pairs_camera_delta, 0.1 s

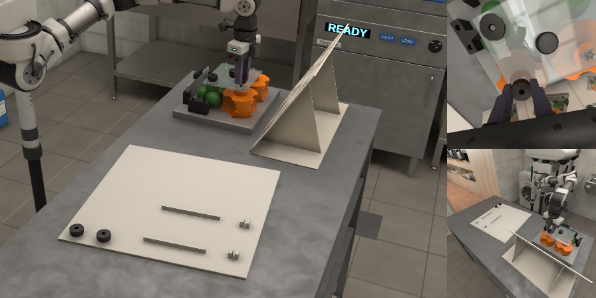R 53 -206 1789, -5 85 52, 53 -42 74, 28. Base. Camera 1760, 5 -85 -52

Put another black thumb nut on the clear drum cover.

position x=+0 y=+7 z=+4 rotation rx=+0.0 ry=+0.1 rz=-0.1 grip=-28 | base forward=+0 left=+0 turn_left=+0.0
